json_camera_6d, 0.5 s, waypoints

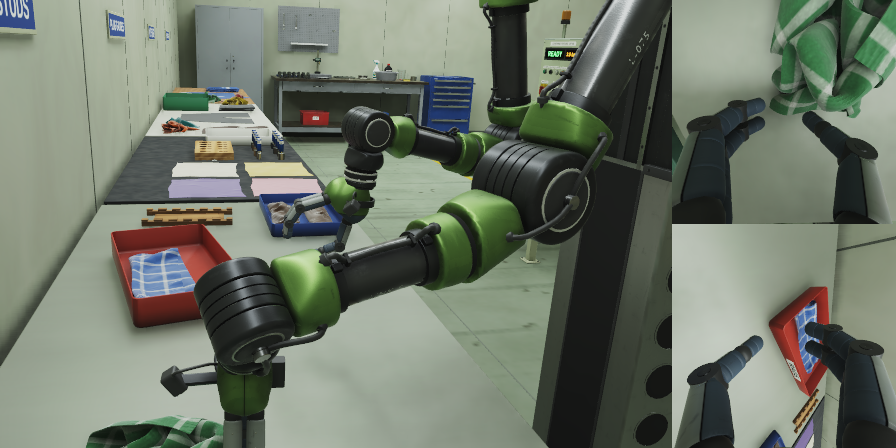R -62 32 1076, -74 67 10, -66 -68 -31, 46, tips 0 -32 146, 12 31 147, -12 31 147. L -102 269 659, -5 95 30, -13 -30 94, 41, tips 0 29 146, 12 -29 147, -12 -29 147. Base. Camera 1316, 4 -96 -29
{"right": {"position": [-0.062, 0.032, 1.076], "rotation": [0.137, 0.292, -0.947, -0.662, -0.684, -0.307], "gripper": 0.046, "thumb": [0.000, -0.032, 0.146], "index": [0.012, 0.031, 0.147], "middle": [-0.012, 0.031, 0.147]}, "left": {"position": [-0.102, 0.269, 0.659], "rotation": [-0.991, -0.007, -0.136, -0.128, -0.305, 0.944], "gripper": 0.041, "thumb": [0.000, 0.029, 0.146], "index": [0.012, -0.029, 0.147], "middle": [-0.012, -0.029, 0.147]}, "base": [0.000, 0.000, 0.000]}

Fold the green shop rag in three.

{"right": {"position": [-0.062, 0.032, 1.076], "rotation": [0.137, 0.292, -0.947, -0.662, -0.684, -0.307], "gripper": 0.046, "thumb": [0.000, -0.032, 0.146], "index": [0.012, 0.031, 0.147], "middle": [-0.012, 0.031, 0.147]}, "left": {"position": [-0.105, 0.288, 0.663], "rotation": [-0.984, 0.016, -0.176, -0.171, -0.316, 0.933], "gripper": 0.041, "thumb": [0.000, 0.030, 0.146], "index": [0.012, -0.029, 0.147], "middle": [-0.012, -0.029, 0.147]}, "base": [0.000, 0.000, 0.000]}
